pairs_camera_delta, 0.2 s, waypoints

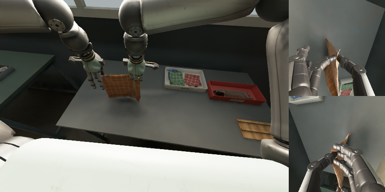R -39 -107 530, -5 31 95, -9 95 -31, 0, tips 0 -8 145, 23 0 145, 0 9 148, -23 -4 145. L -239 -121 539, -5 30 95, 9 -95 31, 0, tips 0 8 145, 23 -77 145, 0 -8 147, -23 -78 145. Base. Head 5 56. Camera 1443, 0 -56 -83

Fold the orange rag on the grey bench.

R: position x=+0 y=+0 z=+0 rotation rx=+0.0 ry=-0.1 rz=+0.0 grip=+1 thumb thumb_x=+0 thumb_y=+9 thumb_z=-4 index index_x=+0 index_y=+0 index_z=+0 middle middle_x=+0 middle_y=-9 middle_z=-3 ring ring_x=+0 ring_y=+0 ring_z=+0 | L: position x=+0 y=+0 z=+0 rotation rx=+0.0 ry=-0.1 rz=+0.0 grip=+1 thumb thumb_x=+0 thumb_y=-11 thumb_z=-5 index index_x=+0 index_y=+0 index_z=+0 middle middle_x=+0 middle_y=+16 middle_z=-7 ring ring_x=+0 ring_y=+0 ring_z=+0
